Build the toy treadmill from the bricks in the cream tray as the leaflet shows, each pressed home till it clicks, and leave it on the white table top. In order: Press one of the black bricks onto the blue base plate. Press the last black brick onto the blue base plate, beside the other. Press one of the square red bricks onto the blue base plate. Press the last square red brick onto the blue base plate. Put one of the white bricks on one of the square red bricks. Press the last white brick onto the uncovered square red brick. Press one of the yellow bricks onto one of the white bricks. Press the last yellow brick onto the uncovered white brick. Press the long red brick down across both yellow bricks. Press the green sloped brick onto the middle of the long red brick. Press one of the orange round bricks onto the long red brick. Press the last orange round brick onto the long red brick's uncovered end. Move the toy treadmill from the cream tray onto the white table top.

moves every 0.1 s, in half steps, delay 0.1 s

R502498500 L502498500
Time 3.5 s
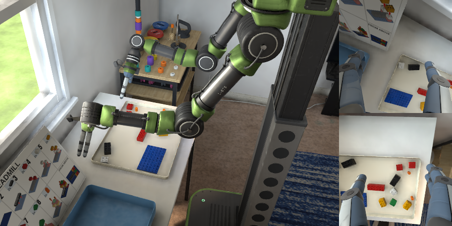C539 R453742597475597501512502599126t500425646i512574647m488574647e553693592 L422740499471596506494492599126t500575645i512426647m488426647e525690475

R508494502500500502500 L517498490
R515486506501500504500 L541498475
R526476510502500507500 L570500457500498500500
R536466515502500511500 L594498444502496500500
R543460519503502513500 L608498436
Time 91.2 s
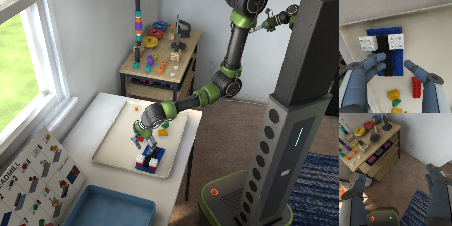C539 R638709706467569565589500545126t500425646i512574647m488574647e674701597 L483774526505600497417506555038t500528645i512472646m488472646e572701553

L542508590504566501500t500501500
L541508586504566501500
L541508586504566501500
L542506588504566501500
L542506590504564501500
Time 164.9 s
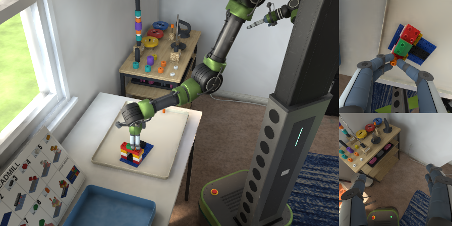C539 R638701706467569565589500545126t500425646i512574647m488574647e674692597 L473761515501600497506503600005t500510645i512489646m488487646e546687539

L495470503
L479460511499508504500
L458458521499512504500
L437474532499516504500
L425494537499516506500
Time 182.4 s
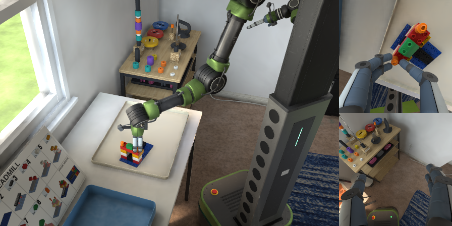C539 R638701706467569565589500545126t500425646i512574647m488574647e674692597 L475764513498600492494507600021t500520645i512481647m488482646e550688541

Lt500502500m500497500
hold
L502488499
L502470499
L503458488504500499500
L503458472509500498500
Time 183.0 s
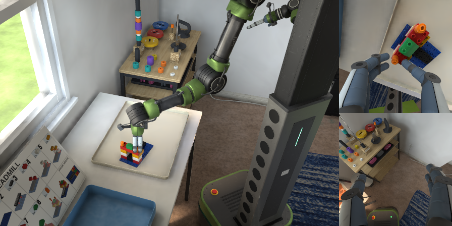C539 R638701706467569565589500545126t500425646i512574647m488574647e674692597 L474761513498600493494507600026t500522645i512479647m488479646e551688541

L503474462513500497500
L502496467511500498500
L503516480509500498500
L502522490
L503522497
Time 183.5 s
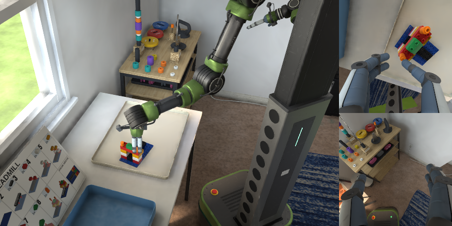C539 R638701705467569565589500545126t500425646i512574647m488574647e674692597 L475759507500600500494500600026t500522645i512479647m488479646e547686536

L502520500
L502518500t500500501
hold
L502512499498500500500t500502502
L502502499
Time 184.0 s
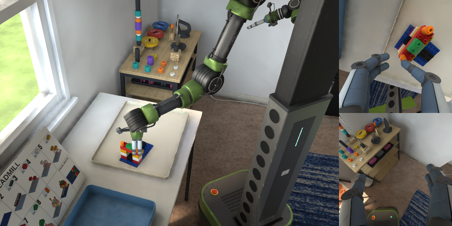C539 R639701706467569565589500545126t500425646i512574647m488574647e674692597 L475760507499600501494499600024t500520644i512479647m488479646e546686535

L502492499t500503502
L502482499t500502502
L502476500t500502502
Lt500499500
Lt500499499
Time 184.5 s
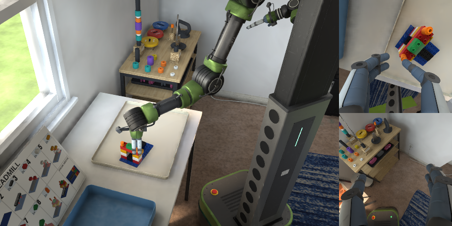C539 R638701705468569565589500545126t500425646i512574647m488574647e674692597 L474757507500600500494500600027t500523647i512479647m488479646e547687536

hold
hold
hold
hold
hold
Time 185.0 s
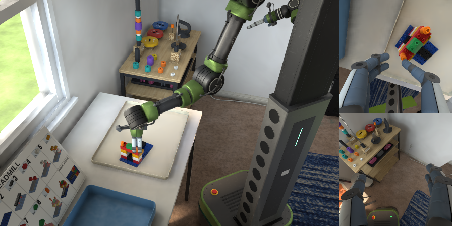C539 R638701705467569565589500545126t500425646i512574647m488574647e674692597 L475757507500600500494500600026t500522646i512479647m488479646e547686536

L502500499
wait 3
L500484510493490504500t500508500i500492499m500492500
L499466522486480509500t500517500i500484499m500483500
L498450534476466515500t500524500i500476500m500476500
L498440541470456522500t500527500i500473500m500473500
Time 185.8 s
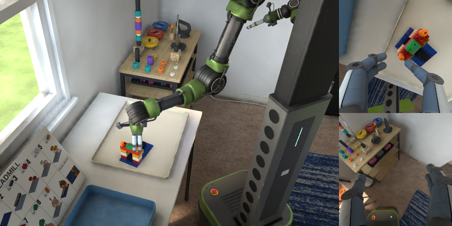C539 R638701705468569565589500545126t500425646i512574647m488574647e674692597 L474753510496600492483507598054t500536646i512466647m488466647e553689541

L500438541466448529500t500528500i500472500m500472500
L498440541465446535500t500525500i500472500m500472500
L499444539466446539500
L497446536467448541500t500510499i500489499
L498448534469450544500
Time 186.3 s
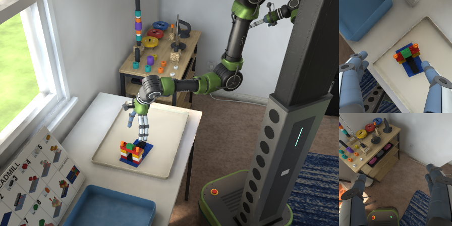C539 R638701706468569565589500545126t500425646i512574647m488574647e674692597 L473740518482591462443521579122t500569646i512430647m488430647e574693554

L498448534470452546500
L499446537471454551500
L497442538473456553500t500501500
L494440540478464550500
L493444535483474543500
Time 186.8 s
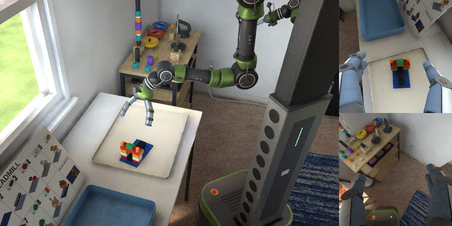C539 R638701706467569565589500545126t500425646i512574647m488574647e674692597 L472727526470571436414509550126t500572645i512429647m488429647e590691555

L496464524490486526500
L498482510495494513500
hold
hold
L502500499
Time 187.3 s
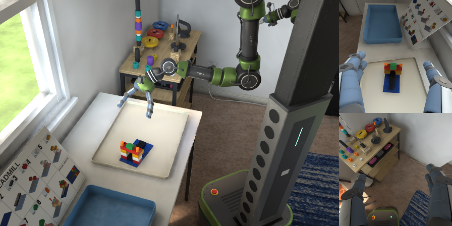C539 R638701706467569565589500545126t500425646i512574647m488574647e674692597 L471723529466564431411500545126t500572645i512429647m488429647e592691553

hold
R502506499e500506500 L502506499e500506500
R502516499e500518500 L502516499e500518500
R500532498e500534500 L500532498e500534500
R500544498e500546500 L500546498e500546500
R500556498e500552498 L500558498e500552500
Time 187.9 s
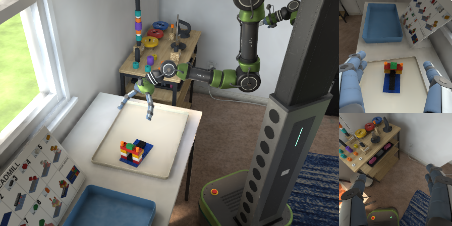C539 R638706706467569565589500545126t500425646i512574647m488574647e674697597 L471728529466564431411500545126t500572645i512429647m488429647e592696553

R500564498e499552496 L500564498e500552500
R502560499e501552496 L502560499e500552500
R502554499e500552498 L502554499e500552500
R502550499e500552500 L502550499e500552500
R500550498e500552500 L500550498e500552500
